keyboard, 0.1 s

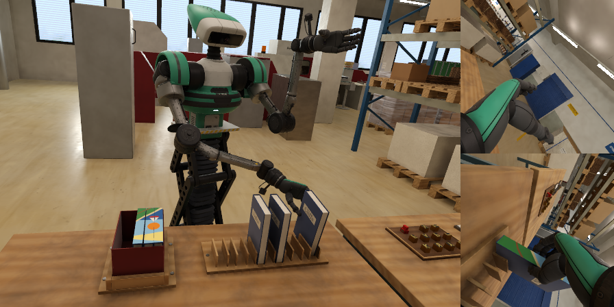R 318 538 951, 22 39 -90, 96 9 27, 20, tips 17 29 124, 26 64 126, 5 63 124, -12 62 122, -27 62 109. L 356 -85 1061, -15 -12 -98, -99 8 14, 96, tips 15 12 123, 21 -106 124, 4 -106 125, -13 -107 122, -28 -104 102. Base. Camera 662, 3 33 94, 100 -9 0

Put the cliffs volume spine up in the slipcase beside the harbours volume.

R> a1 r7 w4 i4 j1 x15
